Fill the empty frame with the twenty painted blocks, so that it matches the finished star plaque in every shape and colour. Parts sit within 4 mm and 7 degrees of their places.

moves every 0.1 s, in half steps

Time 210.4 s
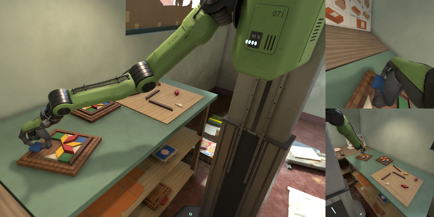C529 R398636398498600497402498518021t517521607i517571608m506545564r490542558e488573429

hold
R501502504
R500506508
R499510511
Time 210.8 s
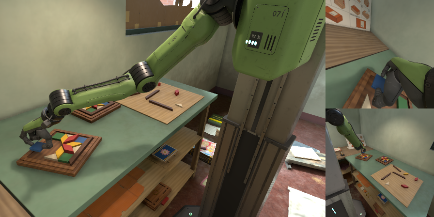C529 R398637399497600498402498519021t517521607i517571608m506545564r490542558e488573430

R500516506
R501520502
R502524499
R500522500498500499500
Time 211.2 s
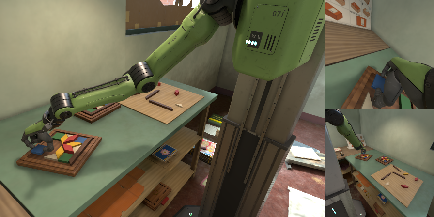C529 R398642400498600497402499518021t517521607i517571608m506545564r490542558e488573429

R500518500
R498512501
R500508500
R500506500
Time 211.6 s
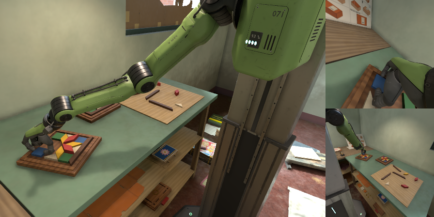C529 R398644400498600496402499518021t517521607i517571608m506545564r490542558e487573427

hold
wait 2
Rt499501499i500498499
Rt499500500i500499500
Rt500498500i500502500
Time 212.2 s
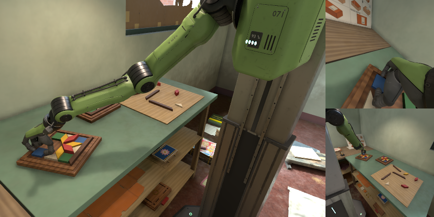C529 R398644400498600496402499518021t517521606i517571608m506545564r490542558e487573427

Rt500497500i500503500
Rt500497500i499504500m500500501r500500501
Rm500499505r500499504
Rm500499507r500499505
